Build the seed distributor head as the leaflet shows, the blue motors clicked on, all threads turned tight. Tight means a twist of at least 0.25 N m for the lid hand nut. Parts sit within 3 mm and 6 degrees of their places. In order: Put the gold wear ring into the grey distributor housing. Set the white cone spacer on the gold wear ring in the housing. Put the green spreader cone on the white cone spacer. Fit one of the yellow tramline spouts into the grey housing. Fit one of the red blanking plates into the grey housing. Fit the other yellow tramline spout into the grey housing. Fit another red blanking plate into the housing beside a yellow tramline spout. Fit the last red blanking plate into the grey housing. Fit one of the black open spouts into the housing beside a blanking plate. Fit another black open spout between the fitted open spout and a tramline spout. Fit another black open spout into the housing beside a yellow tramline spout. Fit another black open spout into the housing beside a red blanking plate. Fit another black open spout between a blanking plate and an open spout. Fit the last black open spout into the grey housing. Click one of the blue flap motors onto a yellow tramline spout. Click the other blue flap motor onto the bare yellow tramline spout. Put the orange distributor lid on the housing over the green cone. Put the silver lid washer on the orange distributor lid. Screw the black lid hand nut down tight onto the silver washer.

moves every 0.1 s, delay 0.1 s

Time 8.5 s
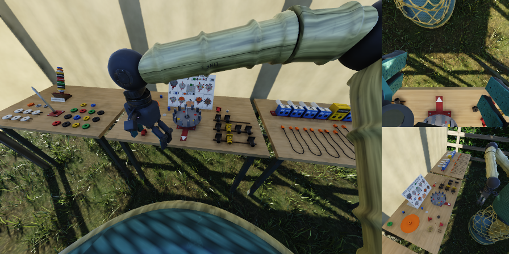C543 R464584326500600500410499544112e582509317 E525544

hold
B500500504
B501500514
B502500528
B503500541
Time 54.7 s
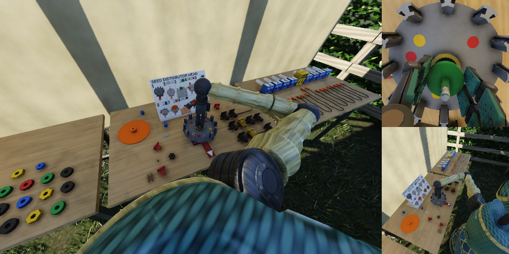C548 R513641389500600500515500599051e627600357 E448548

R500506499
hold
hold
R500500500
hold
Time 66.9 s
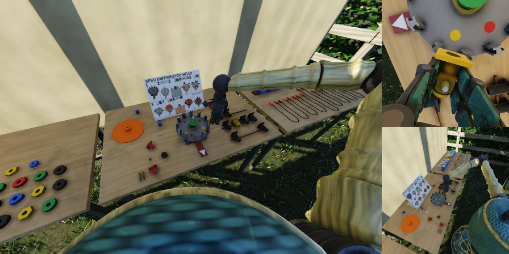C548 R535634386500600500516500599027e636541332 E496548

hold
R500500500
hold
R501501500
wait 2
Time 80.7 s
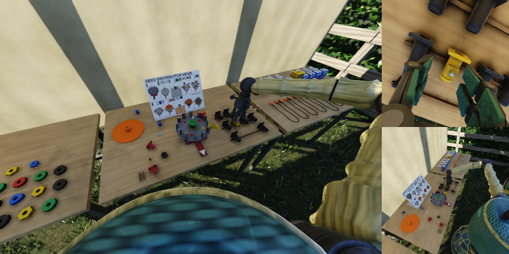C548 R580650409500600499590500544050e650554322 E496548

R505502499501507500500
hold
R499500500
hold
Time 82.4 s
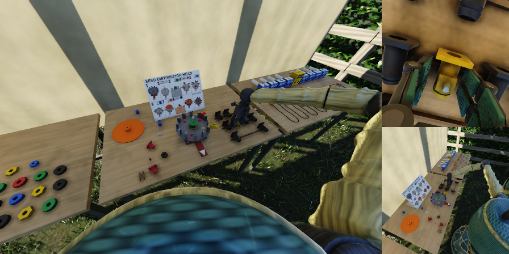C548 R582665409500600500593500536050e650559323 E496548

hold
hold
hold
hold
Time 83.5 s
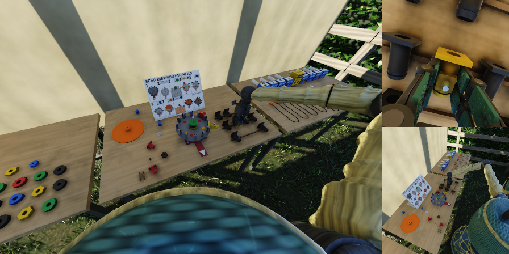C548 R582659409500600500593500536027e651557321 E496548

R467449485500509500500
R453452479499513499500
R443459475499517499500e484478512
R437474473499519500500
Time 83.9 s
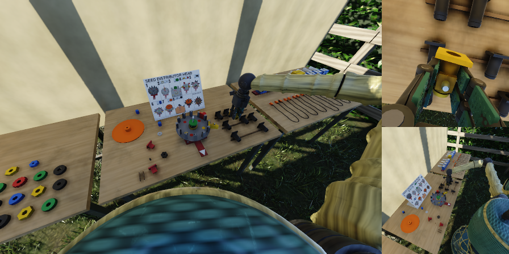C548 R569638403500600501597500523027e650548321 E496548

R435488471499519501500
R435496471500519500500
R435499471500519500500
R435501471499519501500e462489528
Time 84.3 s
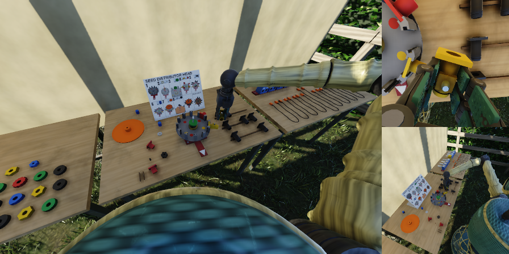C548 R541631391501600501600499494027e638540330 E496548

R435501471499520501500e460491528
R435501471500519501500
R435500471500519501500
R436500471500519500500
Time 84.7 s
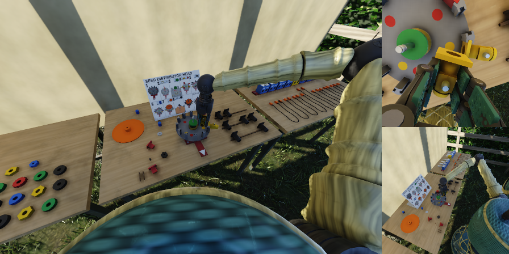C548 R513631379501600500594499466027e620534342 E496548

R439500473500518500500e447490523
R449501478500515501500
R462503483499512501500
R476505489500507501500
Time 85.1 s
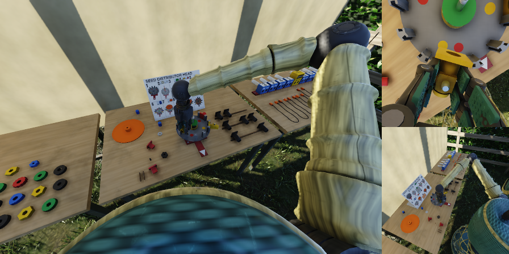C548 R488631368501600500582499443027e598529352 E496548

R488506495500503501500
R496506498
R499504500
R500502500
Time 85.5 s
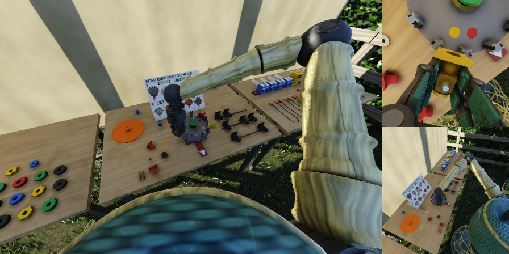C548 R481634365500600499578500437027e591529355 E496548

hold
hold
R501500500500501500500
hold
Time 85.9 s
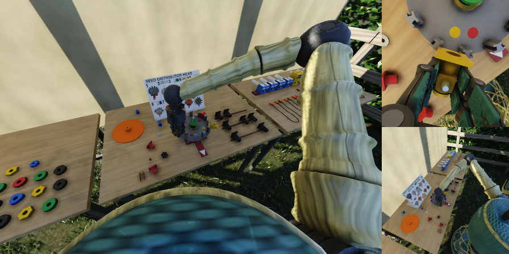C548 R481634365500600500578500437027e591529355 E496548

hold
R500501500
R500503501
R500505501
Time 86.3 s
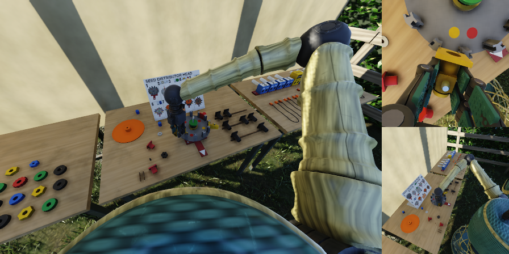C548 R481635365500600500577500437027e591529355 E496548

R500506500
R500507500
R500508500
R500512500
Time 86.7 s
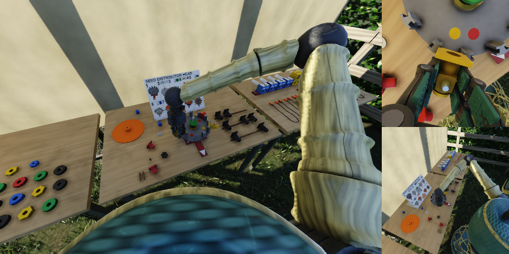C548 R481637366500600499577500437027e590530355 E496548

R500514499
R500514500
R500514500500500500500
R500512499
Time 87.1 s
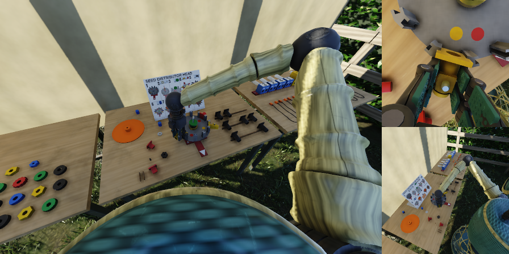C548 R481643366500600500577500437027e589533357 E496548

R500508499
R500504500
R500502500
hold
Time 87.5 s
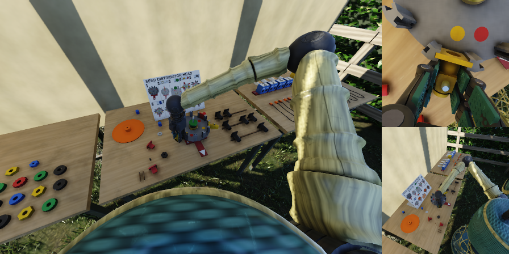C548 R481647366500600500578500437027e588535358 E496548

hold
hold
R500500500500500500513
hold
hold
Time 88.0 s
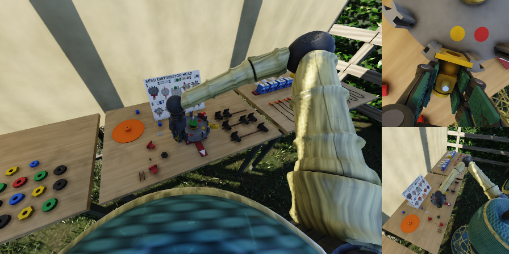C548 R481647366500600500578500437031e588535358 E496548

hold
R499497498500499500500
R497492496500497500500e500499499
R493482490501492499510e497492498
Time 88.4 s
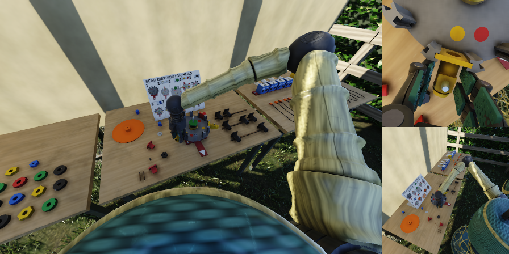C548 R481647365500600500578500437040e588535358 E496548

R488470481502485499500
R480467470503476499500
R473476459503468498500
R469491454504464498500
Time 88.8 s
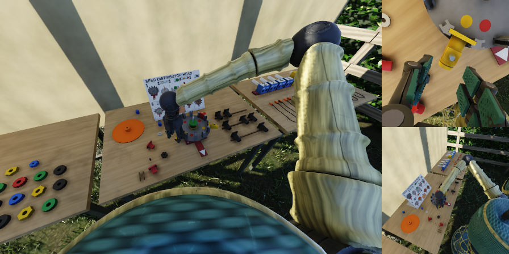C548 R476635357500600503590501456050e585528356 E496548

R468507453504462499500e459500508
R469521452504462500500e455511511
R469533452504462501500
R471538457503466501500
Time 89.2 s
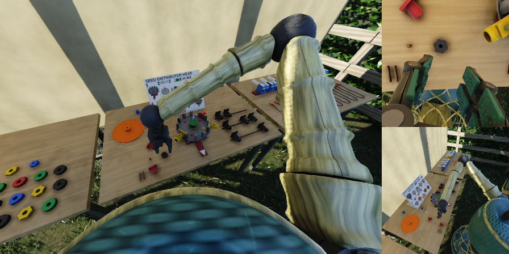C548 R462637337499600510599499511050e566527359 E496548

R476536465502473502500
R485528475501481502500
R492516487501489501500
R497507495
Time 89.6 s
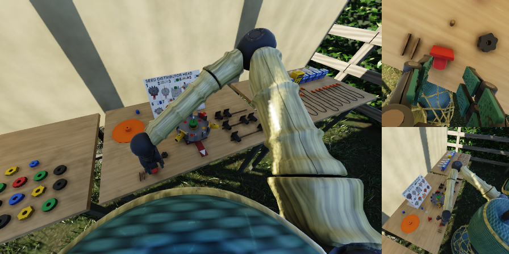C548 R452652321493599512586499552050e548535363 E496548

R499502499500499501500
hold
hold
hold
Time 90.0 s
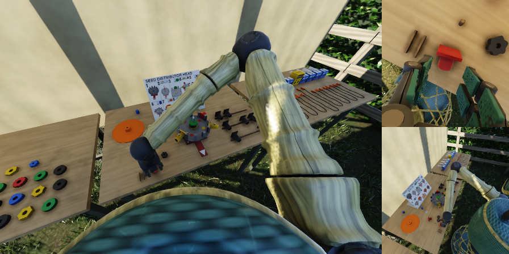C548 R451654320492599513584500555050e546536363 E496548

hold
R500503499
R500506499
R499513499499501499500
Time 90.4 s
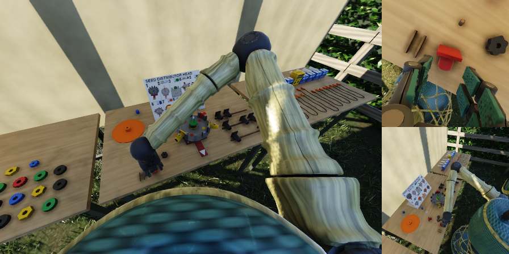C548 R451654320492599512584500555050e546537364 E496548

R499520499
R499523499
R499521500
R500515500
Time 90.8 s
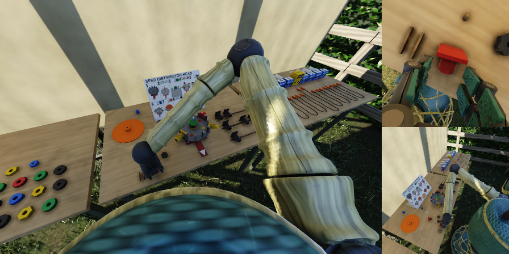C548 R450662320493599511584500554050e543542365 E496548

R500508500
R500503500
hold
hold
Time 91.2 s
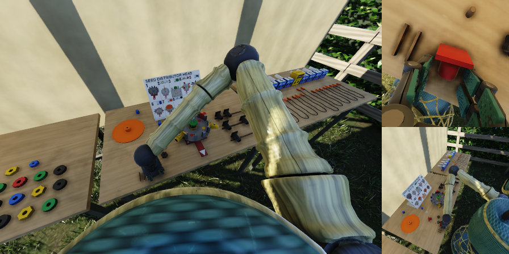C548 R450666320493599512584500554050e541545366 E496548

R500500500500500500467
hold
hold
hold
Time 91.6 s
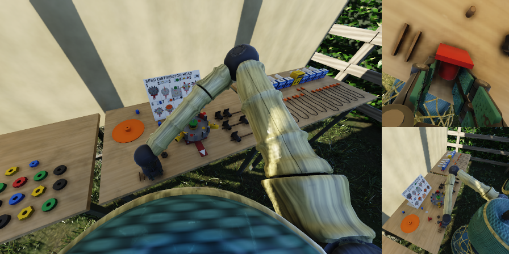C548 R450666320493599512584500554027e541545366 E496548

hold
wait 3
R500496500
R502489501500501500500
R508476506499504499500
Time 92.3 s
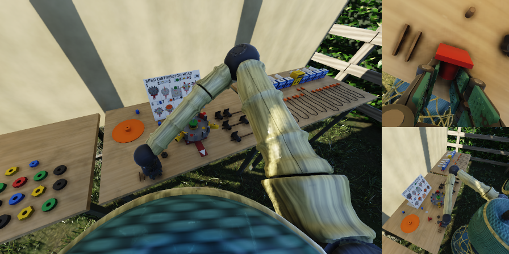C548 R450665320493599512584500554026e542545365 E496548

R516463513497507498500e535476496
R529453524495513498500e555471492
R541449535493518497500e571472488
R549450541491522496500e579478484
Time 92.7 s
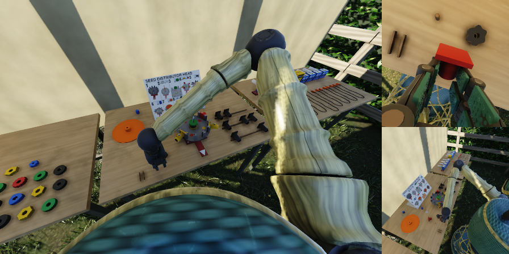C548 R460648328496600507591500541026e556535363 E496548

R552455544490524496500
R553467546490524497500
R553479545490524498500
R547491539491521498500e555510483
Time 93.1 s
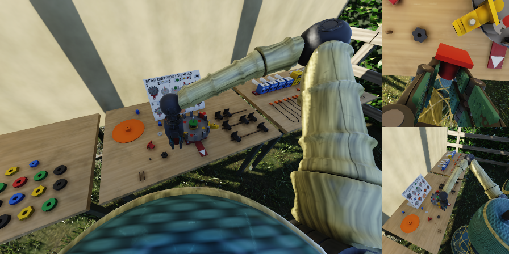C548 R483631346500600493600501507026e590528355 E496548

R536498531493517499500
R522505520496511499500
R511508510498505499500
R503507503
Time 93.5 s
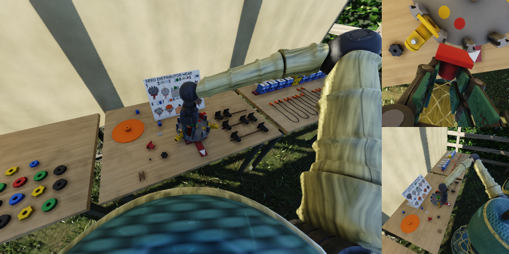C548 R497631358498599483599500485026e608533349 E496548

R500504501500501500500
R500502500
hold
hold
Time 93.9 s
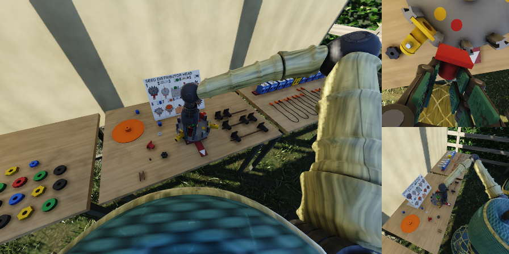C548 R497633358498599483599499484026e609534349 E496548

R498500500
hold
R499501500
R499503500501499501500
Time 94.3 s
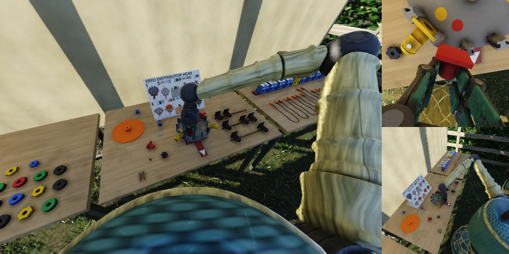C548 R497633358498599483599499484026e609534349 E496548

R499504500
R500505500
R500507499
R500509499
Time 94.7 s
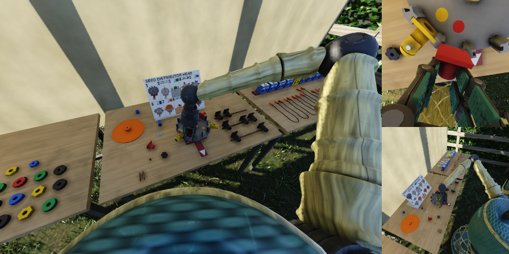C548 R497635358497599484599500485026e609535349 E496548

R499512500
R499514500
R499514500
R499514500
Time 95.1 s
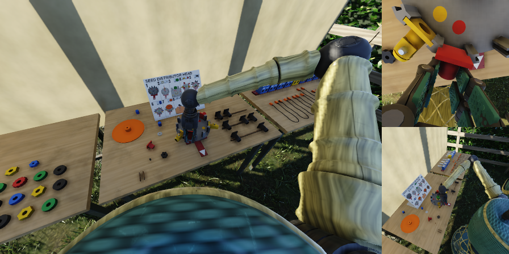C548 R497641358497599484599500485026e608537350 E496548

R499512500
R499509500
R499505500
R499503500
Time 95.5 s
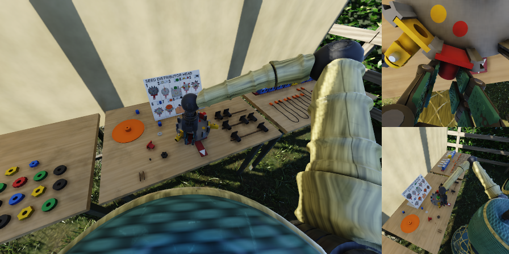C548 R497645358497599484599500485026e607539352 E496548

hold
hold
hold
R499499500500500500514
hold
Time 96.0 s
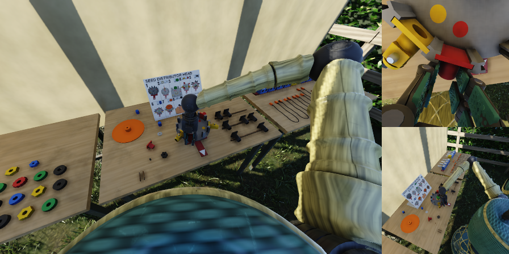C548 R497646358497599484599500485026e606540352 E496548

hold
R500500499
R501498499
R500493500e505500498
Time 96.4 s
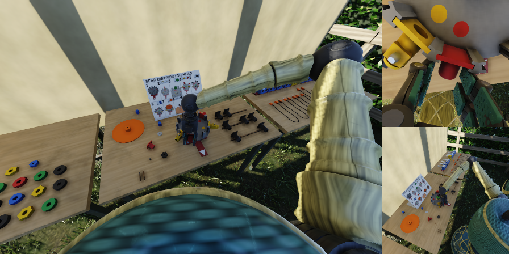C548 R497646358497599484599500485040e606540352 E496548

R500483500
R499471500
R494467500501496500500
R485474500502490500500
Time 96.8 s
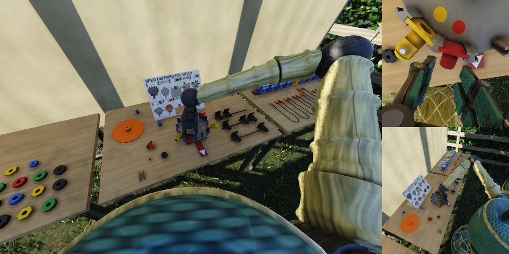C548 R496636358497599484599500485040e608537350 E496548

R471486501504481500510
R453496503507470500500
R438506503510460502500e438505524
R428516503511454504500
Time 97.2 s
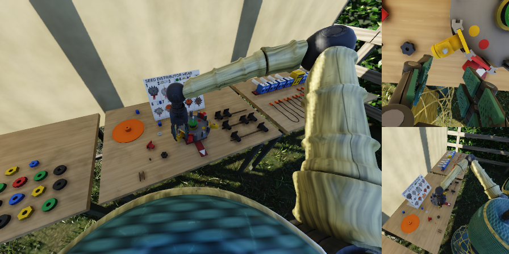C548 R481631359501600492598500521050e595532354 E496548

R427527503511453506500
R431535502510455508500
R442537501507462509500
R459533500504473507500
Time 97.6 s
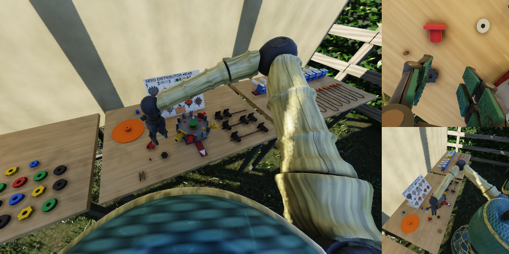C548 R451644361493600506562500578050e568540364 E496548

R477525501503484505500
R490515500
R497506500
R500502500500500501500
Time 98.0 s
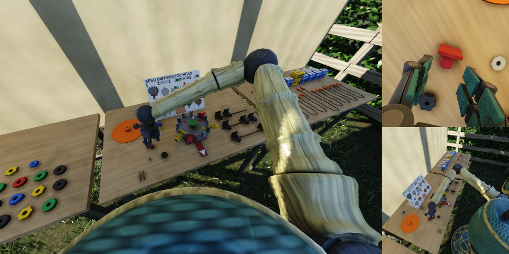C548 R442653361487599507545500589050e559549366 E496548

hold
hold
hold
R500503500
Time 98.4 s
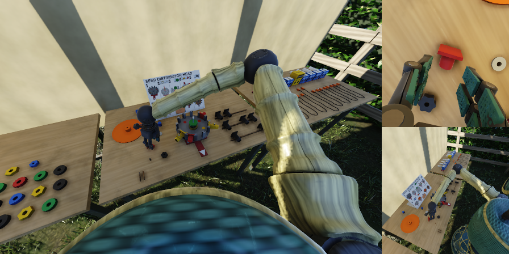C548 R442653361486599507545500589050e559549367 E496548

R500507501500500499500
R500514501
R499520500e497516503
R500523500e497518503
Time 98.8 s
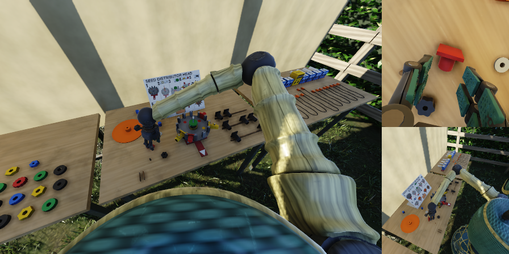C548 R442658361487599507545500589050e558551367 E496548

R500522500e495514502
R500516500500500500500
R499509499
hold
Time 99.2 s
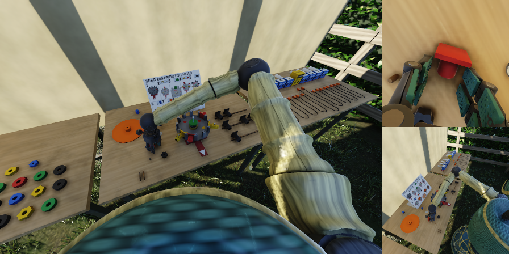C548 R442666361487599507545500589050e557557368 E496548

hold
R500500500500500500467
hold
hold
